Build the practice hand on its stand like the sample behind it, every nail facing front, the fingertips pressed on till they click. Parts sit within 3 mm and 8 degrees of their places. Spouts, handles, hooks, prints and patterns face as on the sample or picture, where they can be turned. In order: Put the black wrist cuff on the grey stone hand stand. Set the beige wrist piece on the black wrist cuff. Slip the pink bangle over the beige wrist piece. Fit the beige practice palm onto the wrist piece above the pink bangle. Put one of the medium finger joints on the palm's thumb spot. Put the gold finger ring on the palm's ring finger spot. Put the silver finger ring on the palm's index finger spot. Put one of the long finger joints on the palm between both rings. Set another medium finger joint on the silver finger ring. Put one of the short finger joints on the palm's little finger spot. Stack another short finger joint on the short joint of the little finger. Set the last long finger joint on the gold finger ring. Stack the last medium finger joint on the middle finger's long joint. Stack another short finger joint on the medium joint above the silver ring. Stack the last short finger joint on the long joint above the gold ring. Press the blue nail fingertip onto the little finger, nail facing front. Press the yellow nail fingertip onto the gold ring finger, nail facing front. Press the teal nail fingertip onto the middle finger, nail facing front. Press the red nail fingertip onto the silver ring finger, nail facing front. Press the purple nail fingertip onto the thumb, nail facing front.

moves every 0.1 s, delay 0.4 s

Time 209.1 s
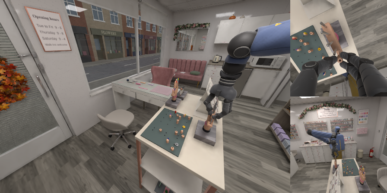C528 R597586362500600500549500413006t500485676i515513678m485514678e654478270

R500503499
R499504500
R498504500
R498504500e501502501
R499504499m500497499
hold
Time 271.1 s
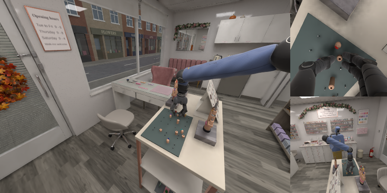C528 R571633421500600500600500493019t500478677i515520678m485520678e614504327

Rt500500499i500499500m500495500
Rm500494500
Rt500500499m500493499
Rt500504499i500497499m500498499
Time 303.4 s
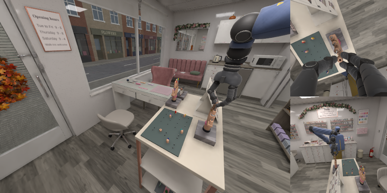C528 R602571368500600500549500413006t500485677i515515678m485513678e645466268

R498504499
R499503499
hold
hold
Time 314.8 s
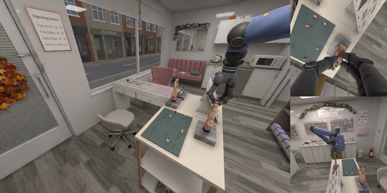C528 R608576378500600500599500488006t500486677i515513678m485514679e643468274

Rt500495500i500505500m500505500
R499499499i500505500
Rt500498499i500505499m500501499
Ri500504500
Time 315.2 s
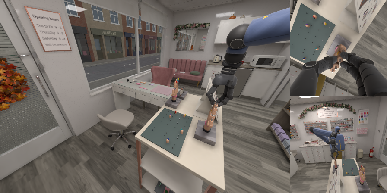C528 R608577378500600500599500488008t500484677i515515679m485516679e643469274

hold
R498497499
R498487499
R498475499i500499500
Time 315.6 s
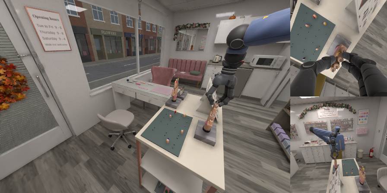C528 R608577378500600500599500488017t500480677i515519678m485520679e643469274

R496465499
R491463497500501500500i500498500
R481477494500510500500
R471495492500520500500t500498500i500501500m500502500
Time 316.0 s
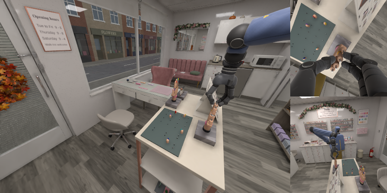C528 R608576378500600500599500488018t500480676i515521678m485519678e643468273

R467513490499529500500e504509510
R465522490499534500500e506514513
R465527489500537500500e509518515
R464528489500539500500e510521517
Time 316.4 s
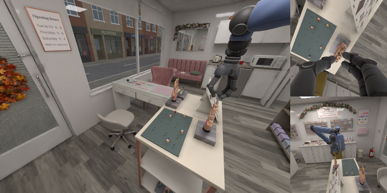C528 R604563377499600501598501483017t500480676i515520678m485519678e640463271

R465528489500539501500e508521518
R465529489500540501500
R465528489500539501500
R464529489500540500500
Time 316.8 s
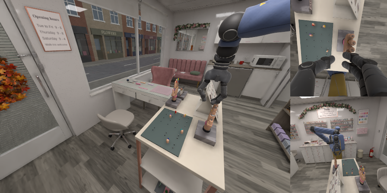C528 R591571373500600500580500440021t500478676i515521678m485521678e641468275

R465528489500539500500e499520523
R464529489499540501500e497520524
R464528489500540501500e497520524
R465528489500539501500e495522525
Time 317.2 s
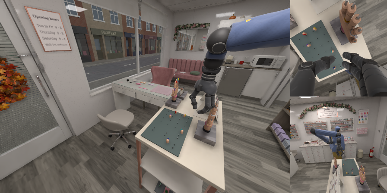C528 R577584369500600500535500406021t500478676i515521678m485521678e643476283

R465529489500539501500e494523526
R465529489500539501500e492524527
R466529489500539500500e490523528
R466529489500538500500e488523527
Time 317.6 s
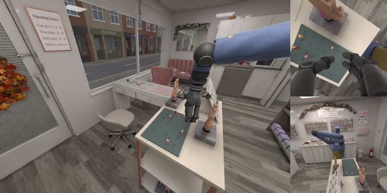C528 R562596364500600500479500402021t500478676i515521678m485521678e641483294

R469529490499532501500e488525526
R472528491499523501500e489523523
R482523494500513501500
R490517496
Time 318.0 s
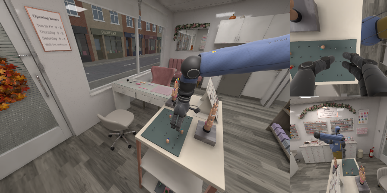C528 R547611359501600500426500433021t500478676i515521678m485521678e635494308

R497509499
R498504499
R499501500
hold
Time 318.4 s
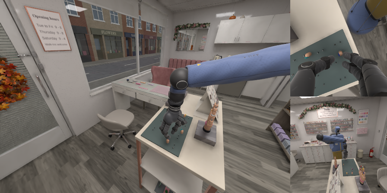C528 R538621356500600499410500456021t500478676i515521678m485521678e632499314

hold
hold
R499510500500502499500
R499521500501503499500
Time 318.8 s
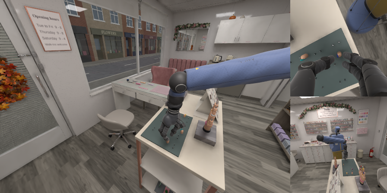C528 R537624356499600500410499457021t500478676i515521678m485521678e632502316

R499524500
R499519499500501500500t500504500i500496500m500496500
R499511499
R499505499t500505500i500495500m500496500e501503501
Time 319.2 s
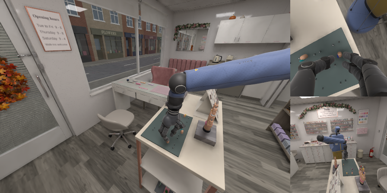C528 R537626357500600500409500458021t500478676i515521678m485521678e631503317

Rt500505500i500495500m500495500
R498500499t500504500i500495500
Rt500499500i500499500m500495500
Rt500502499i500499499m500499499
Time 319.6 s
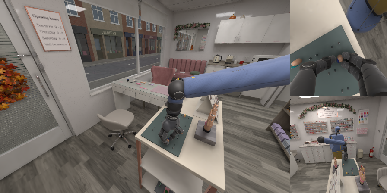C528 R537634357500600500408500460014t500481676i515518678m485518678e631509319

Rt500504499i500498499m500499499
hold
R499497500
R499488500
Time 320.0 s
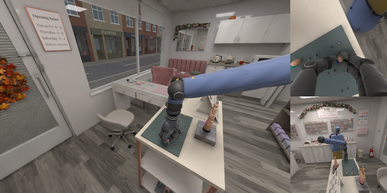C528 R537634357500600500408500460009t500483677i515515678m485514678e631508320

R500478500t500502499
R508468502501502499500
R517463505500506499500e514479479
R524462508500512500500e515475474
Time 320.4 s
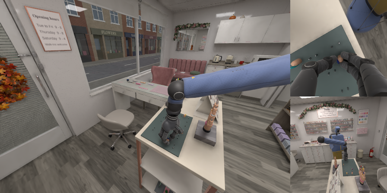C528 R537634357500600500408500460008t500484677i515515678m485515678e631508319

R527466509500516500500e511469471
R529469509500518500500e511473472
R529469509499519500500e514483475
R530470510499519499500e512484477
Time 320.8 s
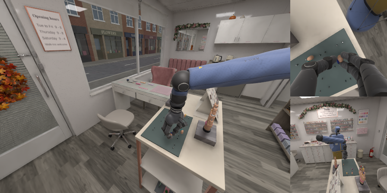C528 R543621358500600500406500465009t500484677i515515678m485515678e634501314

R531470510500519499500e506477475
R530469510500519499500e505477475
R529469509500519499500e508485478
R530470510500519499500e506487480
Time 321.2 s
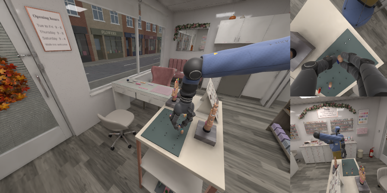C528 R555608362500600500400500491009t500484677i515515678m485515678e639490302

R530470510500519500500e500479478
R529470510500519500500e499480479
R529469510500519499500e502487483
R530469510500519499500e504493487
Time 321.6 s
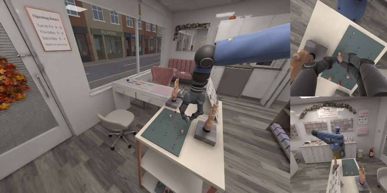C528 R568595367500600500402500519009t500484677i515515678m485515678e642482292

R530470510500519499500e498486486
R531470510500520499500e492480484
R530469509500519499500e493484487
R529469509500519499500e497491491
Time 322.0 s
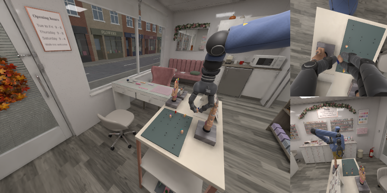C528 R583582372500600500412500548009t500484677i515515678m485515678e643474282

R530470510500519499500e493488492
R530472511500519499500e487483492
R530475510500518499500e490488495
R527488509500513499500e498499501
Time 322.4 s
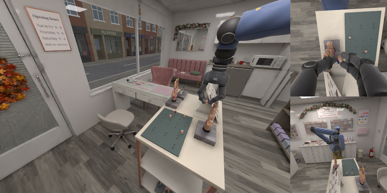C528 R594571375500600500427500568009t500484677i515515678m485515678e641468277

R523504507500508499500e505508505
R514521505e510513507
R505530502e513516507
R499527499e511515507
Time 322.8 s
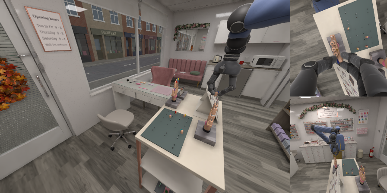C528 R608560380500600500447500585009t500484677i515515678m485515678e637462273

R498518499e509512504
R498509499e505507503
R498505499
hold
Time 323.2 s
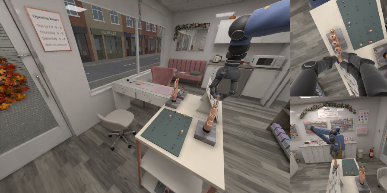C528 R613570382500600499451501587009t500484677i515515678m485515678e640466275

R499500499
hold
hold
R498498500
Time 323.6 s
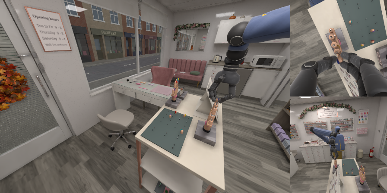C528 R613574382501600499451501587009t500484677i515515678m485515678e642469276

hold
hold
hold
R499499499500503500500
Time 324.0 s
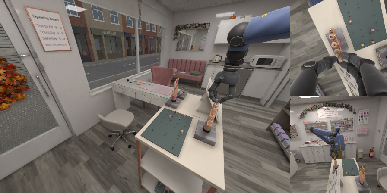C528 R613574382500600499451501587009t500484677i515515678m485515678e642469276

R498500498500507500500
R498502498500508500500
R498503498
R499504499
R498504499
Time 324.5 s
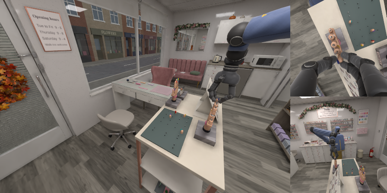C528 R613574382500600499453501588009t500484677i515515678m485515678e643470276

hold
R498500499
hold
hold
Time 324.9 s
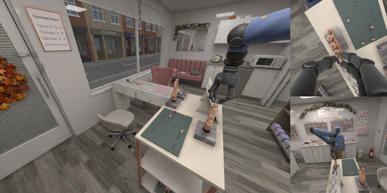C528 R613576381500600499459501591009t500484677i515515678m485515678e644471276

R499499499502500501500t500508497i500494498m500495499
R499500499504500502500t500515493i500488495m500489496
R499501498t500522489i500482492m500483493
R499501499
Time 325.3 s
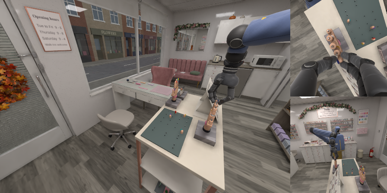C528 R613577381500600499458501591008t500484677i515515678m485515678e644471277

R497503500
R497504500t500519491i500482492
R499505499
R500507499
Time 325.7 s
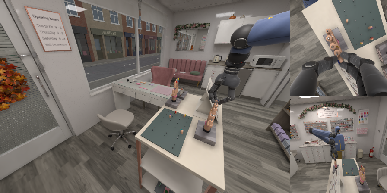C528 R613577381499600503459497591004t500487675i515514678m485513677e647473274

R499508499
R499509499e500503503
Re500503503
R498508498
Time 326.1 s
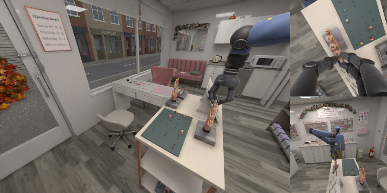C528 R613578382499600503458497591003t500488675i515514677m485512677e648474274

Ri500483494
hold
hold
R499509498
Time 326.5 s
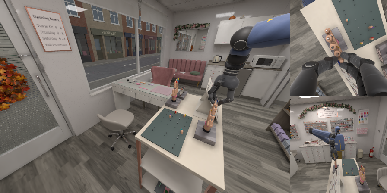C528 R613579382499600504458496591003t500488675i515514677m485512676e648473275

R499510497
R499511497
R499509498
hold
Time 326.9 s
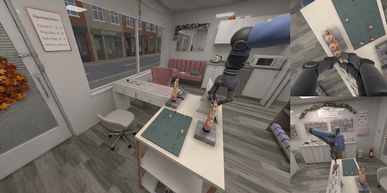C528 R613579382498600504458496591003t500488675i515514677m485512676e648474275

hold
R499509498499505499500
R498508498499510499500
R498504497
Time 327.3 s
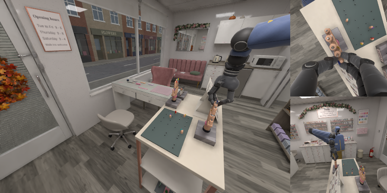C528 R613580382498600504458496591002t500488674i515514677m485512676e649474275

R499500496499503500500
R499498495t500511495i500490496m500491497
R499496496t500498500i500501499m500502500
Rt500488502i500509501m500510501
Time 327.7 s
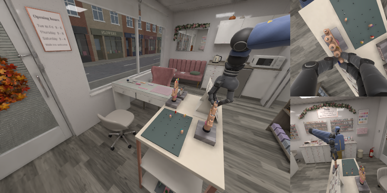C528 R613580382499600504465496593002t500488674i515513677m485513677e649475275

Rt500487502i500510501m500511501
Ri500509501m500511501
Rt500496501i500506500m500508501
Rt500499500
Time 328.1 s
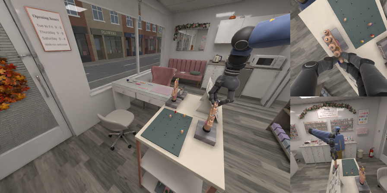C528 R613579380499600503467496594006t500486675i515515677m485514677e649474273

Ri500499500m500499500
hold
R499492499m500497500
R499480499e493491498
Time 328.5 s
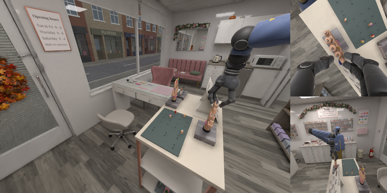C528 R613579380499600503467497594028t500475677i515525678m485525678e649474273

R497469501m500499500e488485497
R495463503
R490470511500498499500
R484490521499493499500
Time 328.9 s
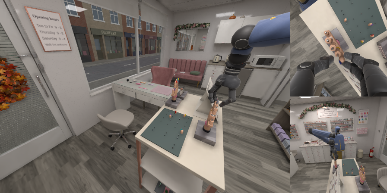C528 R613577380499600503467497594027t500475677i515524678m485524678e649474273

R478510531499488499500t500502499i500498499m500498499
R476526536500484499500t500509497i500493498m500492498e479510540
R475534536500483499500t500503499i500497499m500497499e479514540
R474536534500482499500t500509497i500492498m500492498e479517541
